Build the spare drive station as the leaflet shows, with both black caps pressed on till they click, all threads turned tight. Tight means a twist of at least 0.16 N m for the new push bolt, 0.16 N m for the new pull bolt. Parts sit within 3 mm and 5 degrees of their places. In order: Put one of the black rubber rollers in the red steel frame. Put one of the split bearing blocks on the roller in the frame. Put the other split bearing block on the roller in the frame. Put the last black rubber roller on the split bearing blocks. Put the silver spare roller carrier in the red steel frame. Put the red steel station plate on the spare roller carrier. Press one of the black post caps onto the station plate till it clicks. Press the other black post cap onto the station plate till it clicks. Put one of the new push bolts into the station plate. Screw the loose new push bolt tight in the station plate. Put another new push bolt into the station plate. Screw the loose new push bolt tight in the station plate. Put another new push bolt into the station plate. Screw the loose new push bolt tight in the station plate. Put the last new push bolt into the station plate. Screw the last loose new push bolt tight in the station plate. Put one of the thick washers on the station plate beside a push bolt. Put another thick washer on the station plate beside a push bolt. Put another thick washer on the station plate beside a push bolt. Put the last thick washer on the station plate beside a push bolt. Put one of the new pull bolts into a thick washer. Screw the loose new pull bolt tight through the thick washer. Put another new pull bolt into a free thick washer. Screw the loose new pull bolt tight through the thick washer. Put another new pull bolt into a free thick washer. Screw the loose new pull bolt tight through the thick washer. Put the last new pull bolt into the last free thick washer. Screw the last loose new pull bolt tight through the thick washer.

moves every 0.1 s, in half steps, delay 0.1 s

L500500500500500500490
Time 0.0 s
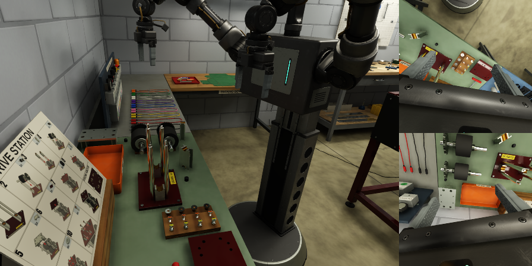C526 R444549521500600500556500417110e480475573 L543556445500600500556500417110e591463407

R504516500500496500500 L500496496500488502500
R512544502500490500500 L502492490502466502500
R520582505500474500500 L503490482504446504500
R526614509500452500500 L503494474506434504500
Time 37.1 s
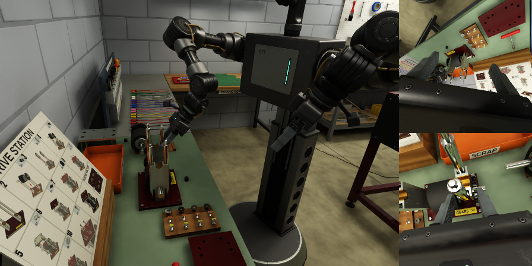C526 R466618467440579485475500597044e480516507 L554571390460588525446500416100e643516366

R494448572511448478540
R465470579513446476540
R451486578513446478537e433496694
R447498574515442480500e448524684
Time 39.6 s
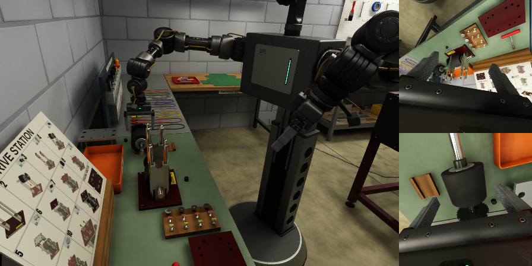C526 R432631523500600500403500477110e457531570 L554571390460588525446500416100e643516366

R500574500
R500564500
R500544500
R500528500
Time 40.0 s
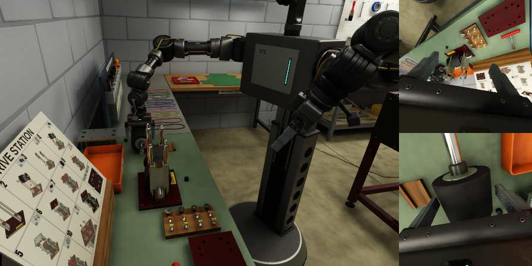C526 R432645523500600500403500477110e457540567 L554571390460588525446500416100e643516366

R500512500
hold
hold
R500500500500500500476
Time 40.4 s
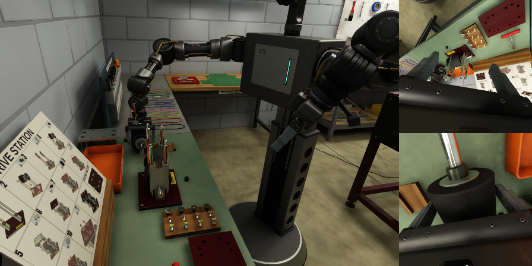C526 R432649523500600500403500477110e457542566 L554571390460588525446500416100e643516366

hold
hold
hold
hold
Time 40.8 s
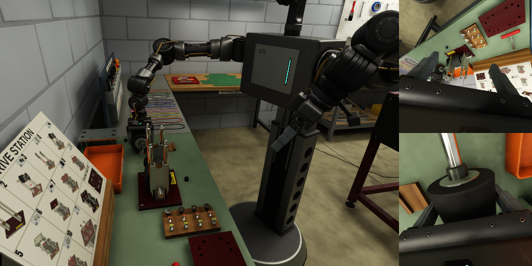C526 R432649523500600500403500477098e457542566 L554571390460588525446500416100e643516366

hold
R500478500
R500452500
R500416498
R502384490
R511356482e504408514
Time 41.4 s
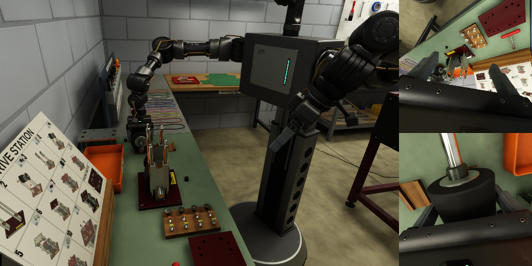C526 R431646524501600500403501477098e457539568 L553571390461588525446500416100e643516366

R515352471
R515358459
R520374447
R526384435
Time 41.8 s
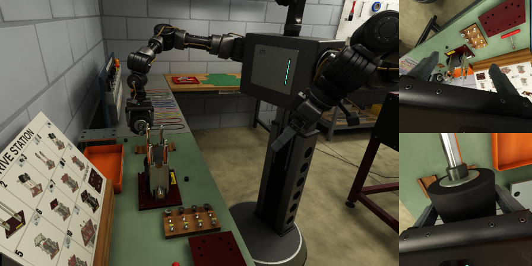C526 R433620519500600500403500477098e458524569 L553571390460588525446500416100e643516366

R533390423
R539396413
R541406407e521442425
R543412403e527438417
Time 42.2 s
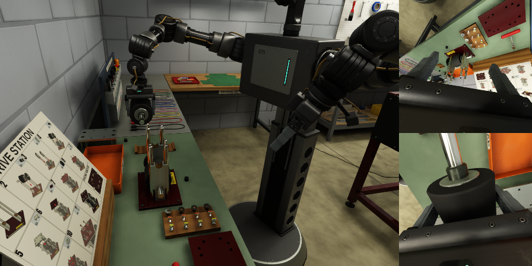C526 R438603506500600500403501477098e460514560 L553571390461588525446500416100e643516366

R541418403e531442415
R545422404e537444413
R545426404e545444410
R547430402e551448408
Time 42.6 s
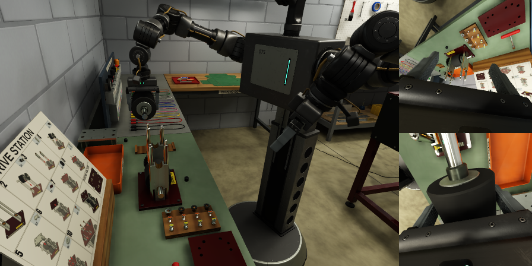C526 R446590488501600500403501477098e465504545 L553571390461588525446500416100e643516366

R548432400e553462404
R550440398e555476402
R550450396e562484398
R550474398e562500400
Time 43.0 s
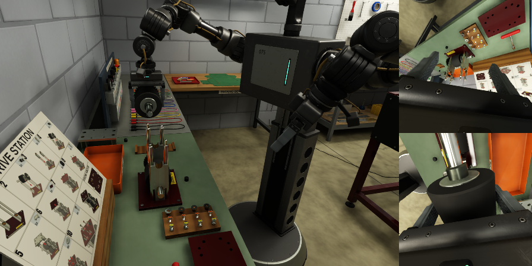C526 R454579469501600500403501477098e474498527 L553571390461588525446500416100e643516366

R547500404e559518402
R537540427e537540425
R524574453e514556450
R511598482e493564476
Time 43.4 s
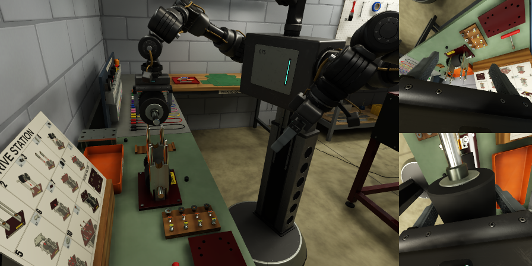C526 R463581450500600500403500477098e484501509 L554571389460588525446500416100e643516366

R502600498e484566487
R500588508e482564493
R502570506e486556496
R504534504e494528498
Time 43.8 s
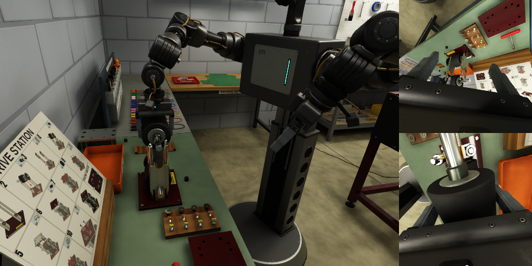C526 R464601447500600500403500477098e482515505 L553571390461588525446500416100e643516366

R504506504e500506498
Re502492500
Re502492500
Re502494498
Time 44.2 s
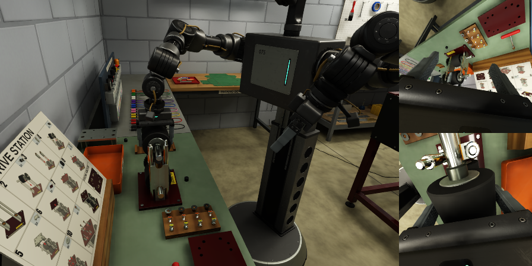C526 R464608447500600500403500477098e481520505 L553571389461588525446500416100e643516366

Re502494498
Re502492500
Re504490498
hold
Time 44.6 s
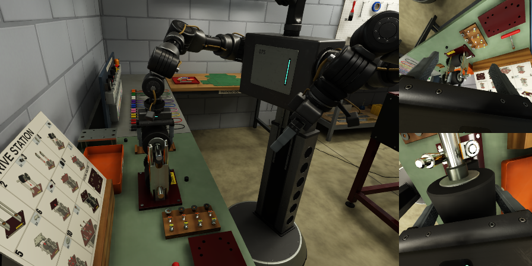C526 R464608447500600500403500477098e480520505 L553571390461588525446500416100e643516366

R504492502
R504508502
R504526502
R502538502
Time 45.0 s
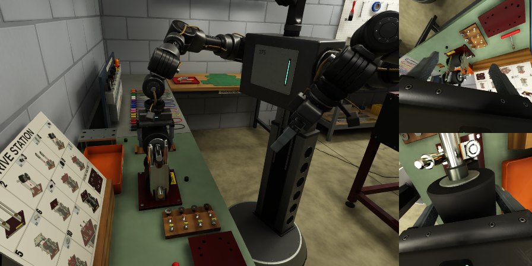C526 R464609447500600500403500477098e481521504 L553571390460588525446500416100e643516366

R502538502
R502528504
R504516502
R504506502
